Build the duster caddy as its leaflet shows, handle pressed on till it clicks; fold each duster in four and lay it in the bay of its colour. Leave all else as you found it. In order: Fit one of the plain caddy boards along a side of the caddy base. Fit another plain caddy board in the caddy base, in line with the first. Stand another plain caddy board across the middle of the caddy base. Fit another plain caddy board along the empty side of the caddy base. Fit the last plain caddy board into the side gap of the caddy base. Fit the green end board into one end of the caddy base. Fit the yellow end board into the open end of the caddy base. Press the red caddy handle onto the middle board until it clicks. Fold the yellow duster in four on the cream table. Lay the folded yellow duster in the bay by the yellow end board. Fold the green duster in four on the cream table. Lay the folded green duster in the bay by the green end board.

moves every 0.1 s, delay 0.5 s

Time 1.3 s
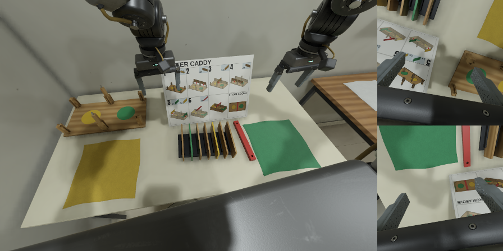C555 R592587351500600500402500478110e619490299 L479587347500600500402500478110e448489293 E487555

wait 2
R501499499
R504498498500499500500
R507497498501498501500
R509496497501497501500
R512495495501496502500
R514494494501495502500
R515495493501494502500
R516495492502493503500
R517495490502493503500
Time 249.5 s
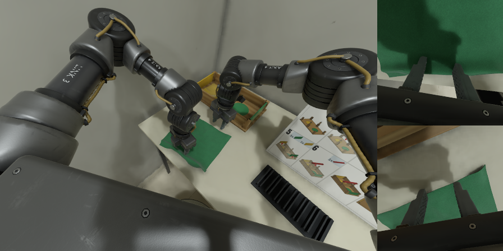C555 R543642347498600499554500416044e587549311 L497643318496600498556501417044e455542346 E515555

R504500484499518501500e515504496 L496500514500517502500
R502500484499517501500e512500496 L497500513500517502500
R500500484499517501500e509495497 L497499513500518502500
R498499484500517501500 L497499513500518502500
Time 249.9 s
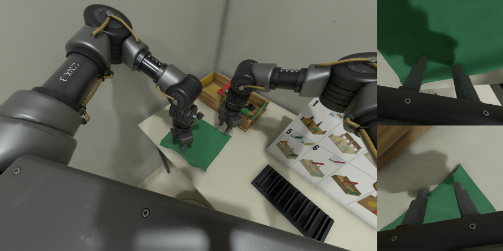C555 R547642340496600499531500405044e596550308 L496642324493600498533501406044e454540346 E515555

R496499484500517501500 L497499514500517502500
R494500484499517501500 L497500514500517503500
R492500484499518501500 L497500514500517503500
R490500484500517501500 L497500514501517502500
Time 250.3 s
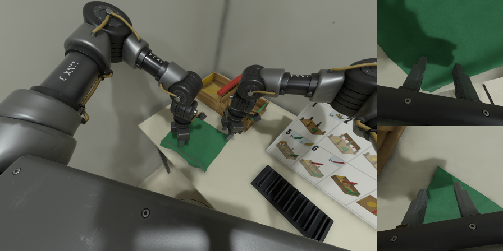C555 R548642333494600499505499400044e601550306 L494642330489599500507501400044e455539345 E515555

R488500484500517501500 L497499514501517502500e505493498
R486499484500517501500 L498499514501517502500
R485499484500517501500e489497505 L498499514501517502500
R483500484500517501500e485491506 L497500514501517502500
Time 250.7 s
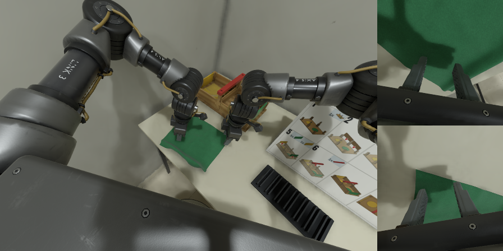C555 R546642326492600501479499402044e604552305 L493642336486599503481500402044e456537345 E515555

R482500485500516500500e483494506 L497500513501516502500e497502501
R483500487500514500500e485500505 L498500511501514501500e496506501
R487500491500510501500 L499500508501510501500e496504501
R493499495500505501500 L499499505e497503501
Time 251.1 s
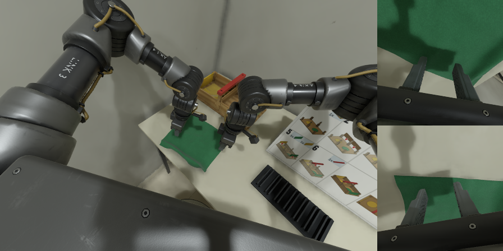C555 R540642320492600503455499411044e602553306 L492642342484598508456501410044e457535344 E515555

R498500497500502500500
L501500500500500500500
R500500500
R500501500 L499501499
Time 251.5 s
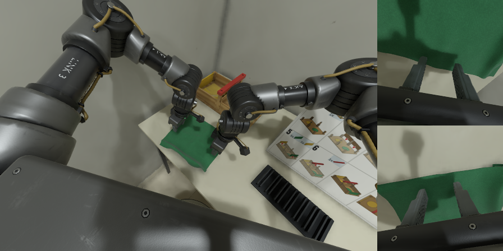C555 R533642314492600505437499422044e596552308 L492642347484598513439500421044e456535345 E515555

R500507499500499500500 L497507500
R500514497 L495513500500501500500
R500516497501499500500 L495515501
R500513499 L497512501
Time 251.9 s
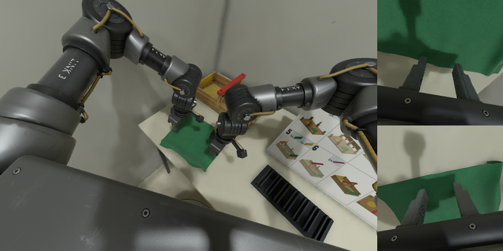C555 R533642314492600506436499423044e595552309 L491642347484598513438500421044e455536345 E515555

R500507500 L499507500
R500502500500500500489 L500503500500500500489
R499502501 L499501501
R499501501500500500490 L499501501500500500490
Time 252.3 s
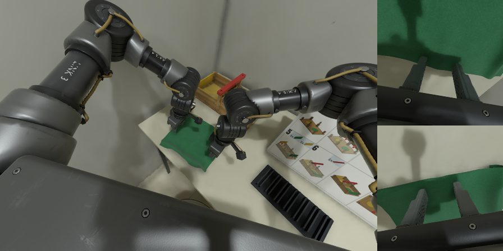C555 R533646313492600506437499423044e595555309 L490646347484598513437500422044e455539345 E515555

R499501501500500500490 L499501502500500500490
R499501501500500500490 L498501501500500500490
R499501502500500500490 L498501501500500500490
R498501501500500500490
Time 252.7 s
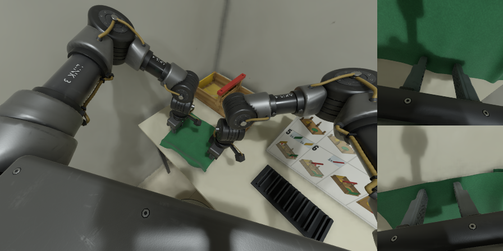C555 R532649313492599506437500422040e594558309 L489648348484598513437500422033e454541346 E515555

R499501501500500500490 L499501501500500500490
R500501500500500500490 L499501501500499500490
R500501500500500500497 L500501501500499500490
R500501500499500500494 L500501501500500500493
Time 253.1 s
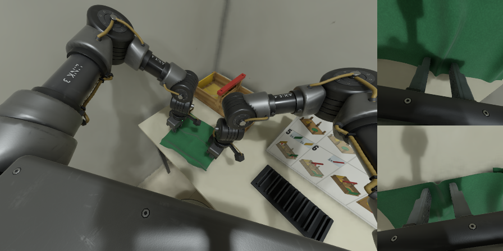C555 R532649314492599506437500422023e594557309 L489648348484598513437500422023e454541346 E515555

R500501500499500500495 L500501500500500500493
R500501500500500500500
L500501500499500500495
hold
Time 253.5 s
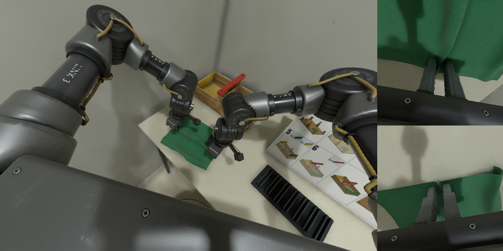C555 R532648314492599507437500422011e593557309 L489648348484598513438500422013e454541346 E515555

L500501500500500500500
hold
hold
hold
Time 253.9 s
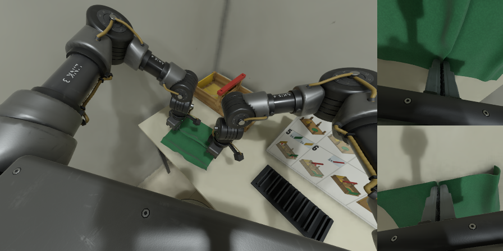C555 R532649314492599506437500422003e593557309 L489648348484598513438500422002e454541346 E515555

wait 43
R502490506501496499500 L497490498501496499500
R503479512502491499500 L495478495502491498500
R503469515503488499495 L493470494503488498500
R503465516503487498500 L492466492503487499500
R504465517503487498500e501466498 L492465492503486499500
R504465518503487498500 L492466492503486498500
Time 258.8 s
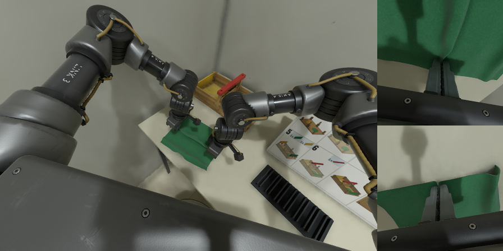C555 R532648314492600506438500422003e593556309 L489648348484598513438500422002e453540346 E515555

R503467518503486499500 L492468493504486499500
R500471519504486499500 L492471494504486499500e495475493
R498477521504486499500 L493477495503486500500e497478493
R495483524504486499500 L494483496503486500500e501480493
